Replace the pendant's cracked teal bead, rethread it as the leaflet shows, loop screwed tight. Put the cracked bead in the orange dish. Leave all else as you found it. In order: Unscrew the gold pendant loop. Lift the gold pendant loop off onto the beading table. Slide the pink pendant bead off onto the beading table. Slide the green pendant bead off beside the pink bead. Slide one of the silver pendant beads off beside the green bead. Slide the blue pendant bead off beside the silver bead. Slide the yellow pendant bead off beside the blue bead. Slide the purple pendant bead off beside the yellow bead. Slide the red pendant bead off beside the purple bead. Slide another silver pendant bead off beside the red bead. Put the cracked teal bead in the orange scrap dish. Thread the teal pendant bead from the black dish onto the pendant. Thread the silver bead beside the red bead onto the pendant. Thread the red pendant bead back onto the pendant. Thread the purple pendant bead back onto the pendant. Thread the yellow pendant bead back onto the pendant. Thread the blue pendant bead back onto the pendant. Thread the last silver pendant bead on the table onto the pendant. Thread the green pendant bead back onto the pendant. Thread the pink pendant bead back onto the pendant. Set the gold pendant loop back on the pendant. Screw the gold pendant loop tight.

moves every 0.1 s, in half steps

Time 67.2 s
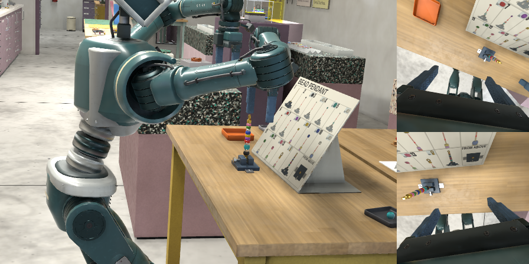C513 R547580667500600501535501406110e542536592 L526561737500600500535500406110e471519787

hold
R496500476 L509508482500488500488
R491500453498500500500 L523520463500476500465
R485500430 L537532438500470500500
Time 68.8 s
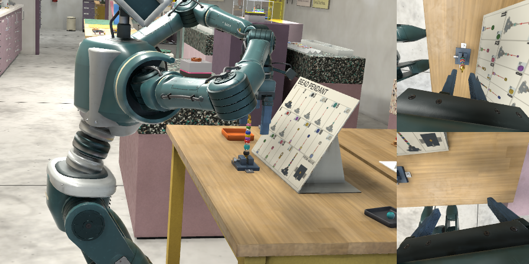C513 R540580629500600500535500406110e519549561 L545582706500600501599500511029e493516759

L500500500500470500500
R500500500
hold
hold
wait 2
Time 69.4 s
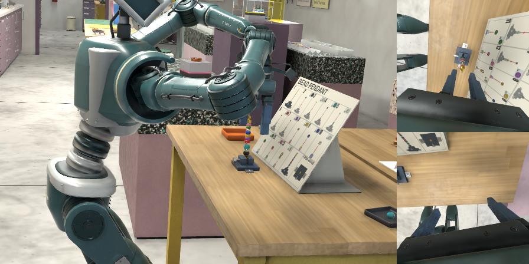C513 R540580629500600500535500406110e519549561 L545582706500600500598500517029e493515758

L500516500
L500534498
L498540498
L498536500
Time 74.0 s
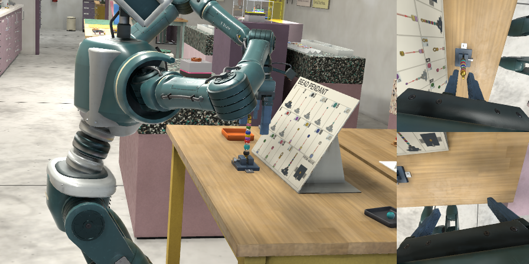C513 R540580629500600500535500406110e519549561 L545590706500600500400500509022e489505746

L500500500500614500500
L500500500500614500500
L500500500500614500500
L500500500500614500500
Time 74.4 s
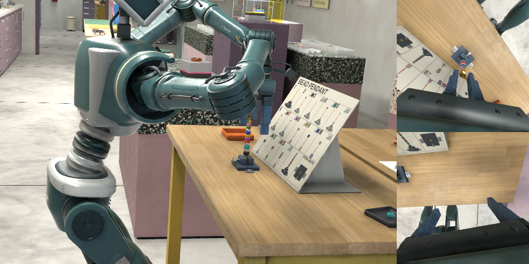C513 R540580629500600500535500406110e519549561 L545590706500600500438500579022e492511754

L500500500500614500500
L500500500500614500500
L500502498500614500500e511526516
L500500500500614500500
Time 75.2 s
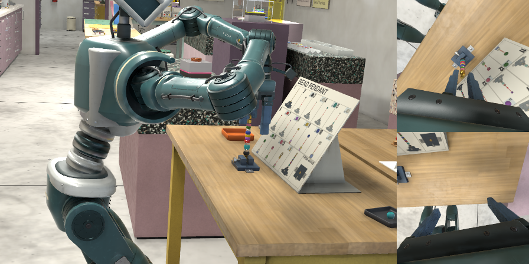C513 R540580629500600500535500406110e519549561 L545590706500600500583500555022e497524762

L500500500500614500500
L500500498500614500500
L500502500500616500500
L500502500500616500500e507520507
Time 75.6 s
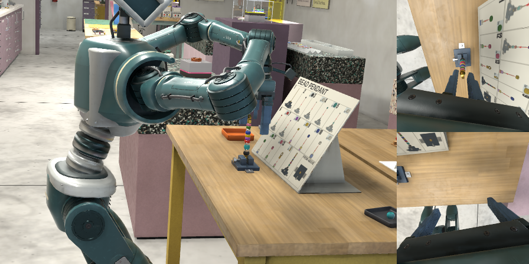C513 R540580629500600500535500406110e519549561 L545590706500600500597500476022e498529764

L500500500500614500500
L498498500500614500500
L500500500500612500500
L500500500500612500500e504516501
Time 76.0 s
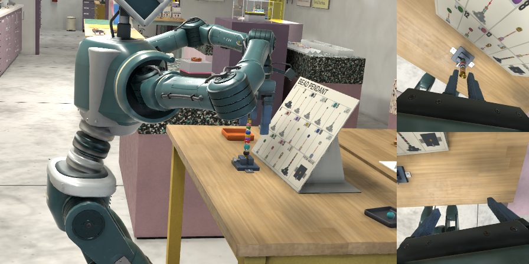C513 R540580629500600500535500406110e519549561 L544590706500600500550500413022e500533766

L500500500500616500500
L500500500500614500500
L500500500500614500500
L500500500500606500500
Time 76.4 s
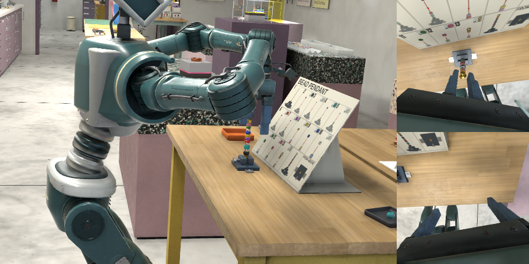C513 R540580629500600500535500406110e519549561 L545590706500600500470500405022e501537766

L500500498500568500500e502504500
L500500500500528500500
L500500500
L500502500500500500478
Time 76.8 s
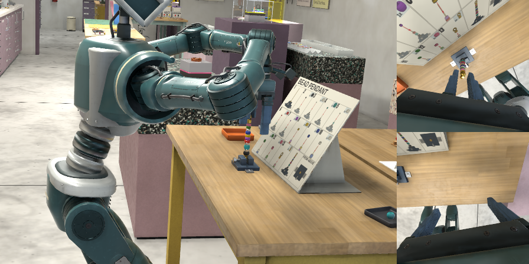C513 R540580629500600500535500406110e519549561 L545590706500600500442500418022e501538766

hold
hold
hold
L500500500500492500500
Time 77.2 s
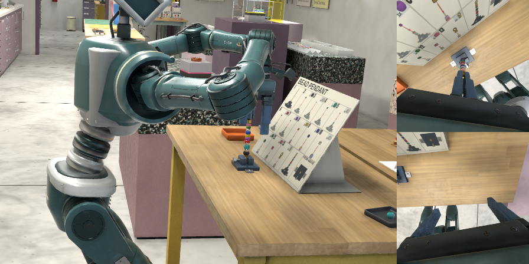C513 R540580629500600500535500406110e519549561 L545590706500600500442500418004e501538766

L500500500500454500500
L500500500500412500500
L500500500500390500500
L500500500500388500500
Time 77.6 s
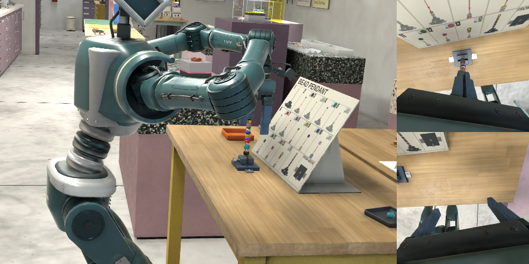C513 R540580629500600500535500406110e519549561 L545590706500600500491500400004e500536766

L500500500500386500500e495476495
L500500500500386500500
L500500500500386500500
L500500500500384500500
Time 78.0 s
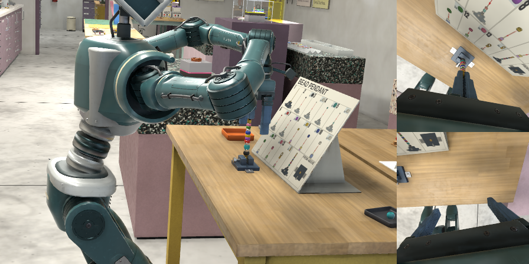C513 R540580629500600500535500406110e519549561 L545590706501600500566500425004e499532765

L500500500500386500500e494476491
L500500500500386500500
L500500500500386500500
L500500500500384500500
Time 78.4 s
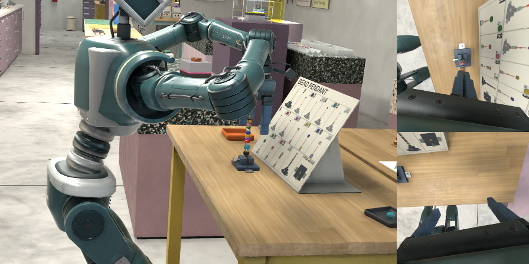C513 R540580629500600500535500406110e519549561 L544590706500600500600500497004e498527764

L500500500500386500500e491472487
L502500500500386500500
L502500500500386500500
L502500500500386500500
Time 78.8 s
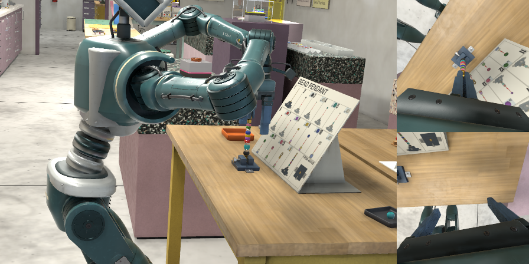C513 R540580629500600500535500406110e519549561 L544590706500600500570500572004e496522761

L502500500500386500500
L502500500500384500500e488468482
L502500500500386500500
L502500500502386500500
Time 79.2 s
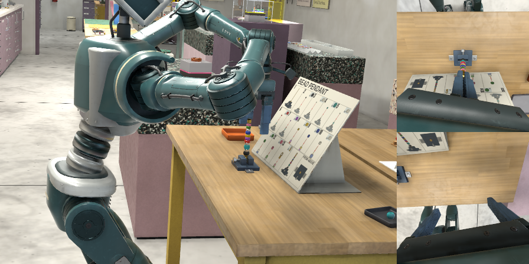C513 R540580629500600500535500406110e519549561 L544590706500600500495500600004e494516758

L502500500502384500500
L502500502500384500500
L502500502500384500500
L502500502502388500500e483468465
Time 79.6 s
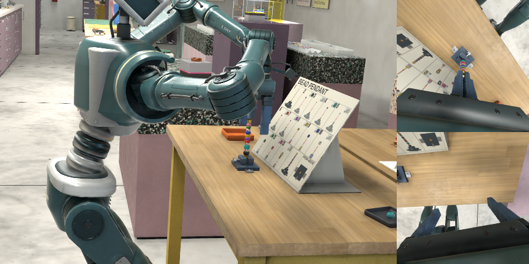C513 R540580629500600500535500406110e519549561 L544590705500600500424500564004e492511753

L502500502502386500500
L502500502500384500500
L502500502500386500500
L502500502502394500500
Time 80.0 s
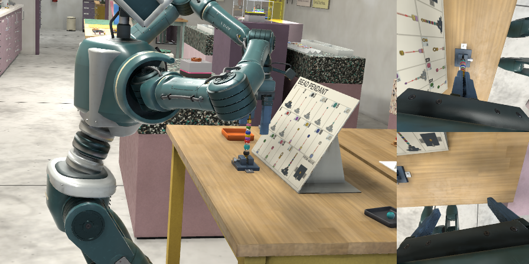C513 R540580629500600500535500406110e519549561 L544590705500600500401500487004e489505745

L502500502502432500500
hold
hold
hold
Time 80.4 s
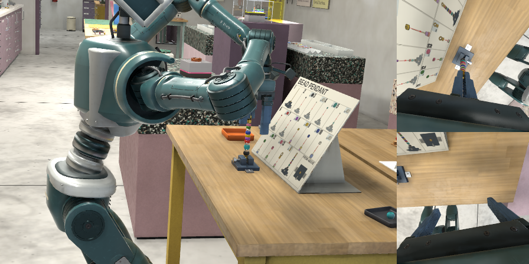C513 R540580629500600500535500406110e519549561 L544590705500600500409500458004e488503742

L502500502500500500518
hold
hold
hold
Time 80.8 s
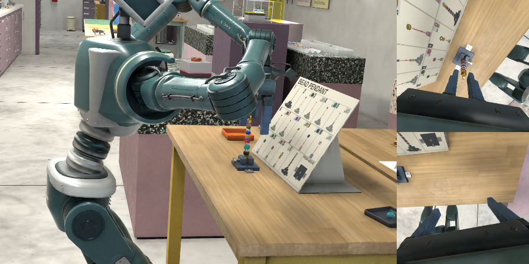C513 R540580629500600500535500406110e519549561 L545590706500600500409500458022e488503742

hold
hold
L498500500500526500500
L498500500500570500500
L500500500500602500500
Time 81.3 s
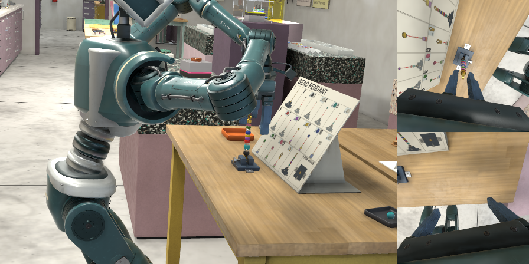C513 R540580629500600500535500406110e519549561 L544590706500600500402500479022e488504745

L502500500500612500500
L502500500500614500500
L500500500500612500500
L498500500500614500500e511524528
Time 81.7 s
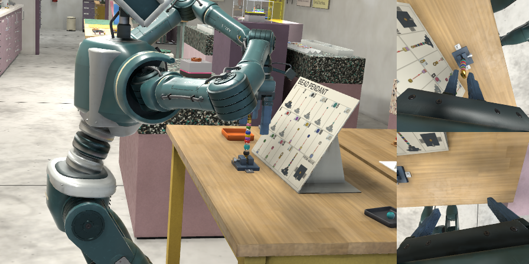C513 R540580629500600500535500406110e519549561 L545590706500600500417500556022e492510752

L498500500500614500500
L500500500500614500500
L500502500500616500500
L500502500500616500500
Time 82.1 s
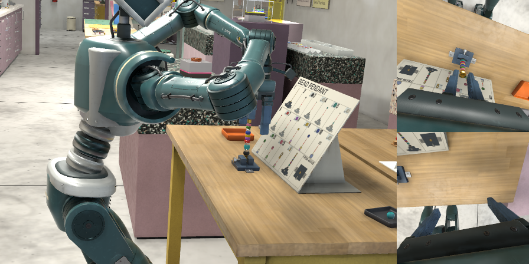C513 R540580629500600500535500406110e519549561 L545590706500600500486500599022e494516758

L500500498500614500500e509524517
L500500500498612500500
L500500500498614500500
L500502500500614500500
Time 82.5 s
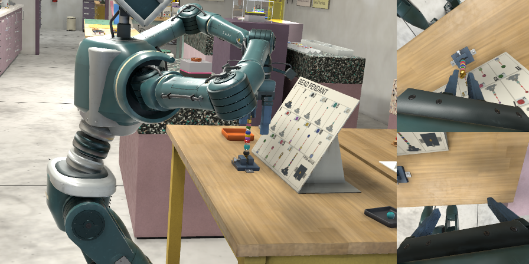C513 R540580629500600500535500406110e519549561 L544590706500600500562500578022e496522762

L500500500500614500500e508522509
L500500500500614500500
L500498500500614500500
L500500500500614500500
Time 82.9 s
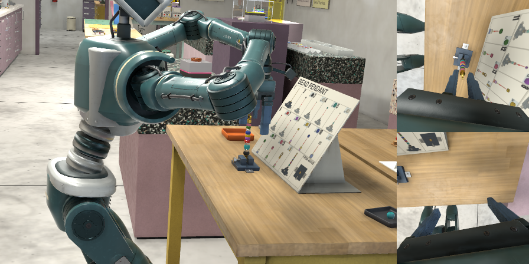C513 R540580629500600500535500406110e519549561 L544590706500600500600500507022e498527764

L500500500500614500500
L500500498500616500500e505518505
L500500500500616500500
L500500500500614500500
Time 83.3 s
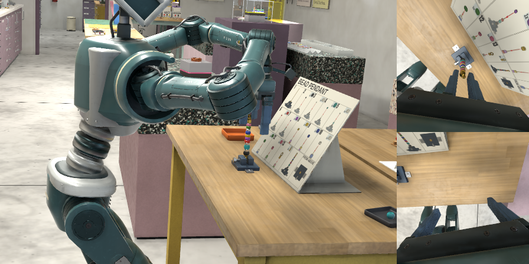C513 R540580629500600500535500406110e519549561 L545590706500600500573500432022e499532765

L500500500500614500500
L500500500500614500500e505516503
L500500500500614500500
L500500500500616500500
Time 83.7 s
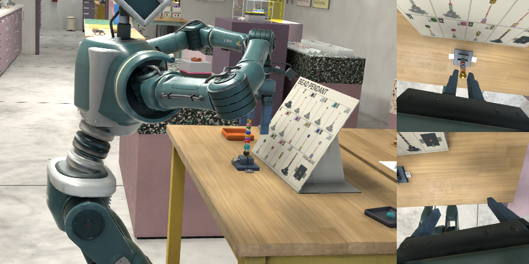C513 R540580629500600500535500406110e519549561 L545590706500600500499500400022e500536766

L500502500500612500500
L500502500500590500500
L500500500500548500500
hold
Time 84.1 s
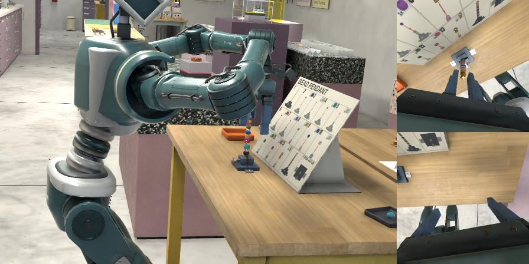C513 R540580629500600500535500406110e519549561 L545590706500600500442500418022e501539767

hold
L500500500500498500478
hold
hold
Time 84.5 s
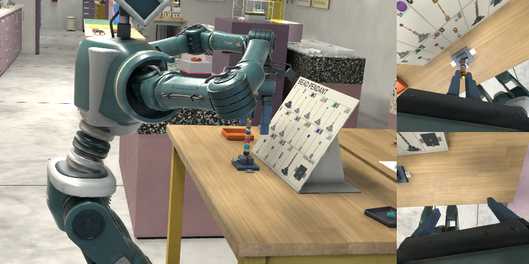C513 R540580629500600500535500406110e519549561 L545590706500600500442500418009e501539767

L500500500
hold
hold
L500500500500476500500e498490498
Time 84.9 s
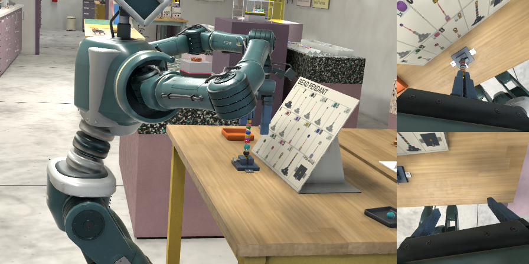C513 R540580629500600500535500406110e519549561 L545590706500600500443500418004e501539767

L500500500500432500500
L500500500500398500500
L500500500500390502500
L500500500500386502500e495480495
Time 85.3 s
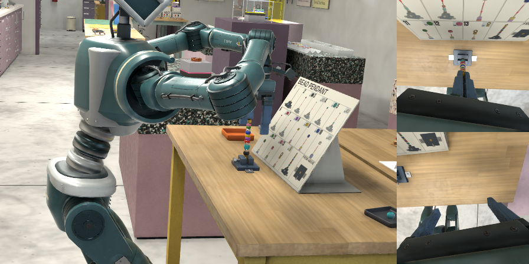C513 R540580629500600500535500406110e519549561 L545590706500600500510500401004e500536766

L500500500500386500500
L500500500500384500500
L500500500500384500500
L500500500500386500500e495476493
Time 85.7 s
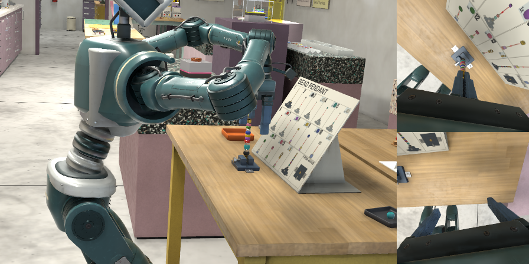C513 R540580629500600500535500406110e519549561 L545590706500600500580500440004e499532765

L500500500500386500500
L500500500500386500500
L500500500500386500500
L500500500500386500500e492474489
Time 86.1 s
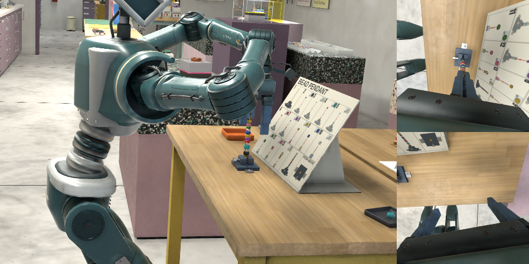C513 R540580629500600500535500406110e519549561 L544590706500600500598500517004e498527764

L502500500500386500500
L502500500500384500500
L502500500500384500500
L502500500500384500500e491470483
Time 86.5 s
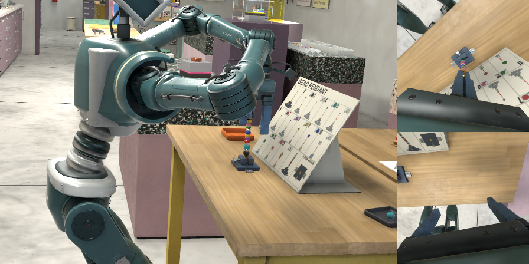C513 R540580629500600500535500406110e519549561 L544590706500600500553500585004e496522761

L502500500500386500500
L502500500500386500500
L502500500500386500500
L502500500502386500500
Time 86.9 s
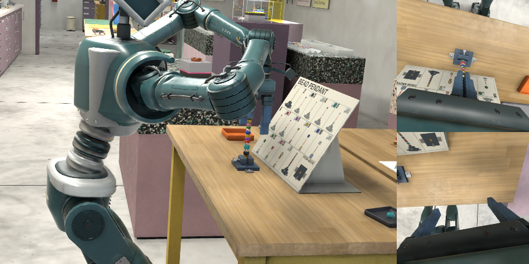C513 R540580629500600500535500406110e519549561 L544590706500600500475500597004e494516758

L502500500502386500500
L502500502500386500500e487466472
L502500502500386500500
L502500502502386500500
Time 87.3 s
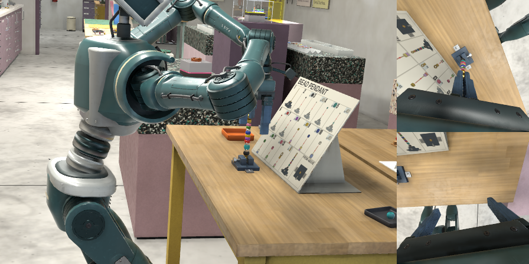C513 R540580629500600500535500406110e519549561 L544590705500600500412500547004e492510752

L502500502502386500500
L502500502500386500500
L502500502500384500500
L502500502502412500500
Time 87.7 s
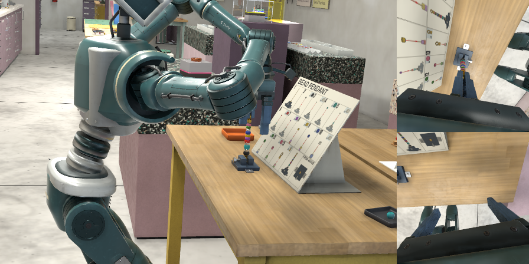C513 R540580629500600500535500406110e519549561 L544590705500600500405500469004e489504745

L502500502502456500500
hold
hold
L502500502500500500518
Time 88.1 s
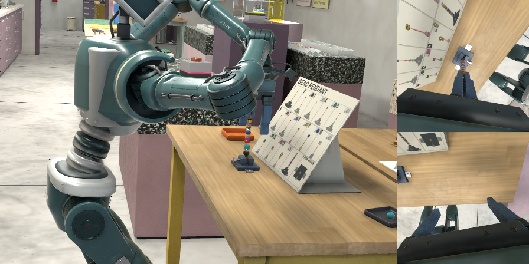C513 R540580629500600500535500406110e519549561 L544590705500600500409500458004e488503743

hold
hold
hold
L498500498502508500500
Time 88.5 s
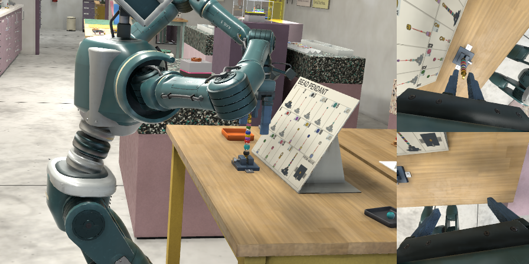C513 R540580629500600500535500406110e519549561 L545590706500600500409500458022e488503743

L498502500500546500500
L500502500500588500500
L500500502500610500500
L500500500500614500500
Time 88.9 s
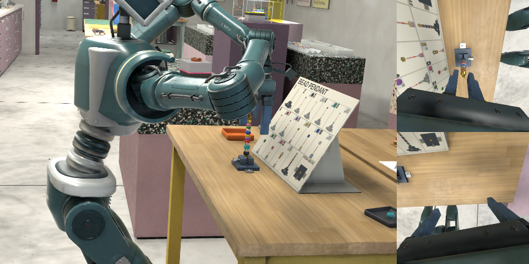C513 R540580629500600500535500406110e519549561 L545590706500600500402500518022e490507749

L500500498500614500500
L500500500500616500500e511528526
L500500500500614500500
L500500500500612500500
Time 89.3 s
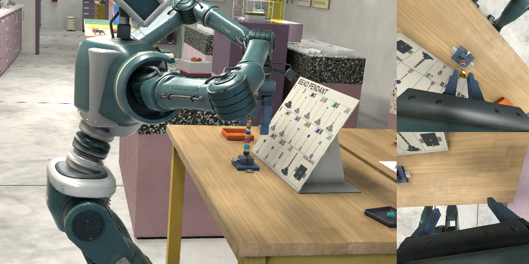C513 R540580629500600500535500406110e519549561 L544590706500600500447500585022e493513755

L500500500500614500500
L500500500500614500500
L500500498500614500500e510526519
L500500500500614500500
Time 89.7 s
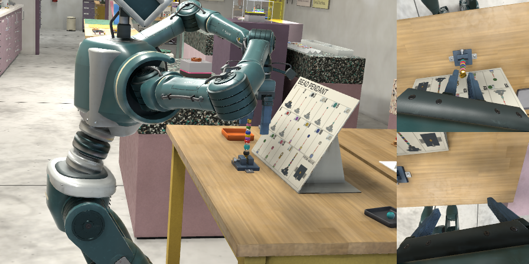C513 R540580629500600500535500406110e519549561 L545590706500600500526500597022e495519759

L500500500500614500500
L500502500500614500500e509524513
L500500500500614500500
L500500500500614500500
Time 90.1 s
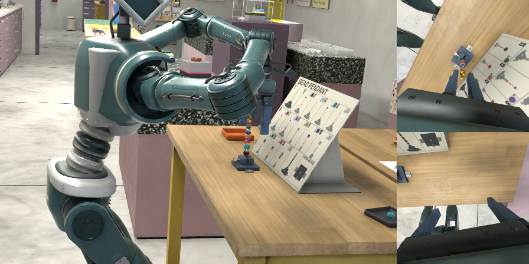C513 R540580629500600500535500406110e519549561 L545590706500600500588499547022e497524762

L500500500498614500500
L500500500500614500500
L500500500500614500500e507518505
L500500498500614500500
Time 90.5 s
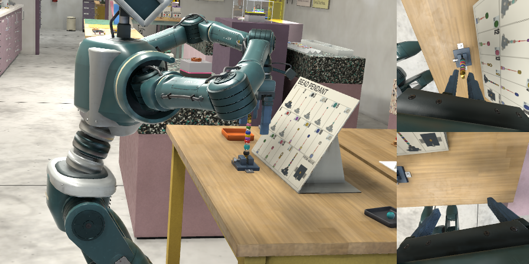C513 R540580629500600500535500406110e519549561 L545590706500600500594500467022e499530765

L500500500500614500500
L500502500500614500500
L500500500500616500500
L500500500500614500500e504514501
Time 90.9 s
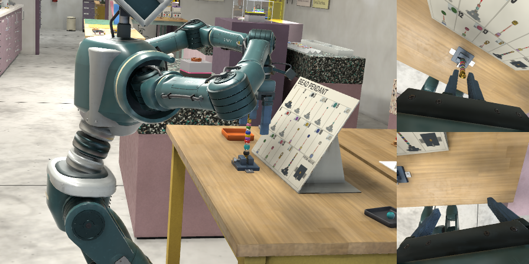C513 R540580629500600500535500406110e519549561 L545590706500600500540500408022e500534766

L500500500500614500500
L500500500500616500500
L500500500500614500500
L500500500500608500500
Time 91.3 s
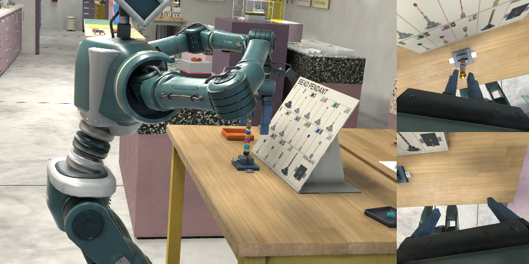C513 R540580629500600500535500406110e519549561 L545590706500600500460500408022e501538766

L500500500500568500500
hold
L500500500500504500500
L500500500500500500478
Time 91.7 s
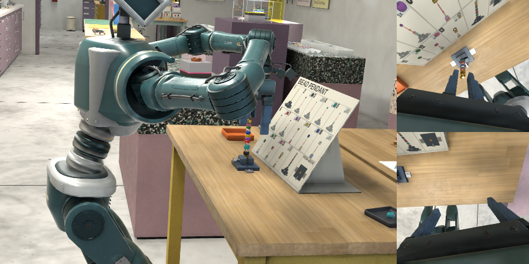C513 R540580629500600500535500406110e519549561 L545590706500600500442500419022e501540766

hold
hold
hold
hold
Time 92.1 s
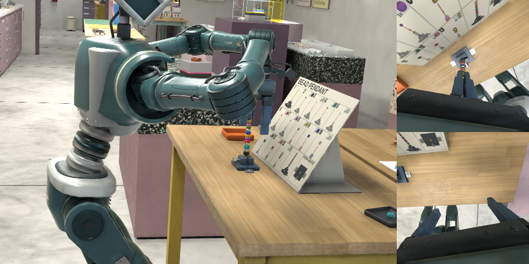C513 R540580629500600500535500406110e519549561 L544590706500600500442500418004e501540766

hold
L500500500500492500500
L500500500500454500500e497484496
L500500500500414500500
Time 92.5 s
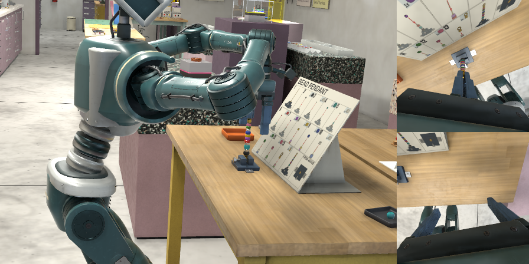C513 R540580629500600500535500406110e519549561 L544590706500600500461500408004e501538766

L500500500502392500500
L500500500500384500500
L500500500500386500500
L500500500500386500500
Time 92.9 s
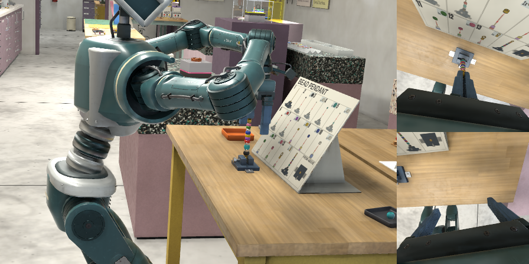C513 R540580629500600500535500406110e519549561 L544590706500600500540500409004e500535766

L500500500500386500500e495478495
L500500500500386500500
L500500500500386500500
L500500500500386500500
